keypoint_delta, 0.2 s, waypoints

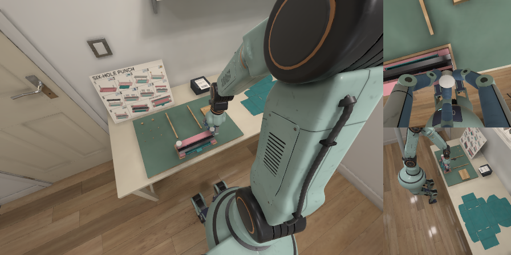R 111 569 376, -1 100 0, 94 1 -34, 23, tips 0 -19 146, 17 9 146, -18 10 146. Base. Head -26 56. Camera 1469, 0 83 56, 100 0 0

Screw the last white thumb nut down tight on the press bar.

R501499499521500507477500493t500515493i482491490m518488490 B500500500
